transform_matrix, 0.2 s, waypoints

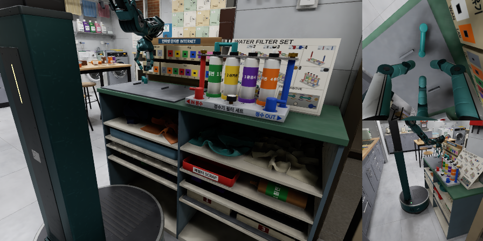R 520 199 865, 0 0 -100, 47 -88 0, 39, tips 0 -27 152, 24 14 153, -24 14 153. Base. Camera -370 -635 983, 79 51 -35, 55 -83 2
matrix: 0.884 0.468 0.005 0.520 0.468 -0.884 0.003 0.199 0.005 0.000 -1.000 0.865; gripper: 0.039; thumb: 0.000 -0.027 0.152; index: 0.024 0.014 0.153; middle: -0.024 0.014 0.153
base: 0.000 0.000 0.000

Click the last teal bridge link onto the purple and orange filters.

matrix: 0.903 0.430 0.004 0.524 0.430 -0.903 0.002 0.211 0.004 0.000 -1.000 0.849; thumb: 0.000 -0.028 0.153
